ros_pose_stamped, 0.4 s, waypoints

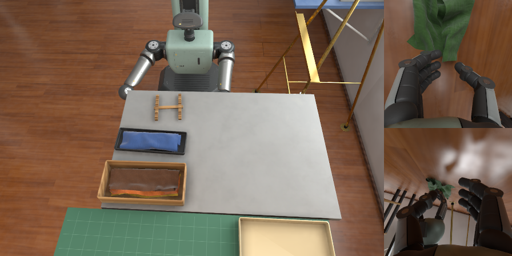R 588 -19 93, 24 62 -75, -95 0 -31, 40, tips 0 -30 145, 23 28 146, 0 28 147, -23 28 147. L 663 106 76, 31 25 -91, 95 -2 32, 26, tips 0 22 145, 23 -21 147, 0 -21 146, -23 -21 146. Base. Camera 1513 134 1870, -54 -6 -84, -5 100 -4
right_pose: {position: {x: 0.5878, y: -0.0192, z: 0.0929}, orientation: {x: -0.696, y: 0.623, z: 0.126, w: 0.334}}
right_gripper: {position: 0.0404}
right_thumb: {thumb_x: 0.0000, thumb_y: -0.0298, thumb_z: 0.1445}
right_index: {index_x: 0.0230, index_y: 0.0281, index_z: 0.1463}
right_middle: {middle_x: 0.0000, middle_y: 0.0282, middle_z: 0.1467}
right_ring: {ring_x: -0.0230, ring_y: 0.0280, ring_z: 0.1466}
left_pose: {position: {x: 0.6632, y: 0.1065, z: 0.0759}, orientation: {x: 0.682, y: 0.701, z: 0.205, w: 0.025}}
left_gripper: {position: 0.0258}
left_thumb: {thumb_x: 0.0000, thumb_y: 0.0221, thumb_z: 0.1449}
left_index: {index_x: 0.0230, index_y: -0.0207, index_z: 0.1471}
left_middle: {middle_x: 0.0000, middle_y: -0.0214, middle_z: 0.1462}
left_ring: {ring_x: -0.0230, ring_y: -0.0215, ring_z: 0.1462}
base: {forward: 0.0000, left: 0.0000, turn_left: 0.000}

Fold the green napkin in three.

right_pose: {position: {x: 0.5875, y: -0.0193, z: 0.0927}, orientation: {x: -0.696, y: 0.623, z: 0.127, w: 0.334}}
right_gripper: {position: 0.0409}
right_thumb: {thumb_x: 0.0000, thumb_y: -0.0304, thumb_z: 0.1445}
right_index: {index_x: 0.0230, index_y: 0.0279, index_z: 0.1464}
right_middle: {middle_x: 0.0000, middle_y: 0.0285, middle_z: 0.1467}
right_ring: {ring_x: -0.0230, ring_y: 0.0279, ring_z: 0.1467}
left_pose: {position: {x: 0.6641, y: 0.1084, z: 0.0704}, orientation: {x: 0.683, y: 0.701, z: 0.205, w: 0.025}}
left_gripper: {position: 0.0262}
left_thumb: {thumb_x: 0.0000, thumb_y: 0.0226, thumb_z: 0.1451}
left_index: {index_x: 0.0230, index_y: -0.0206, index_z: 0.1472}
left_middle: {middle_x: 0.0000, middle_y: -0.0209, middle_z: 0.1458}
left_ring: {ring_x: -0.0230, ring_y: -0.0210, ring_z: 0.1458}
base: {forward: 0.0001, left: 0.0002, turn_left: 0.000}
